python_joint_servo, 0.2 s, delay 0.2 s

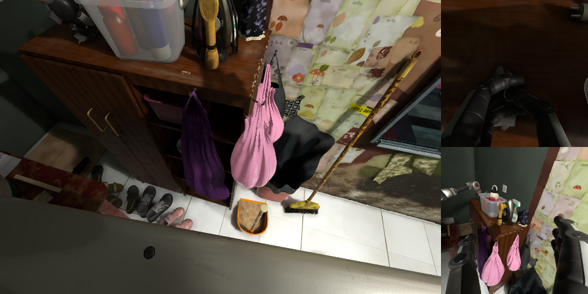R joints 52 53 24 135 -81 87 -85, 360 -259 1500, 72 68 -15, 69 -67 28, 126, tips 0 -75 145, 23 74 147, 0 74 147, -23 74 147. L joints 76 54 -45 47 -108 80 -115, 737 572 1217, 50 -9 -86, -18 -98 0, 0, tips 0 -5 139, 23 5 136, 0 -22 145, -23 15 125. Torso joints 837. Base. Camera 119 11 1553, 53 9 -84, 17 -99 0
right.servo_j([0.909, 0.920, 0.412, 2.356, -1.412, 1.526, -1.482])
right.gripper.move(0.126)
right.move_thumb(0.000, -0.075, 0.145)
right.move_index(0.023, 0.074, 0.147)
right.move_middle(0.000, 0.074, 0.147)
right.move_ring(-0.023, 0.074, 0.147)
left.servo_j([1.323, 0.938, -0.777, 0.824, -1.879, 1.393, -2.000])
left.gripper.move(0.000)
left.move_thumb(0.000, -0.005, 0.139)
left.move_index(0.023, 0.005, 0.136)
left.move_middle(0.000, -0.022, 0.145)
left.move_ring(-0.023, 0.015, 0.125)
torso.move(0.837)
base.move(0.000, 0.000, 0.000)

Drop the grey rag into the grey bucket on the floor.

right.servo_j([0.910, 0.920, 0.410, 2.355, -1.413, 1.525, -1.482])
left.servo_j([1.258, 1.019, -0.760, 0.957, -1.825, 1.405, -1.958])
left.move_thumb(0.000, -0.014, 0.133)
left.move_middle(0.000, -0.006, 0.140)
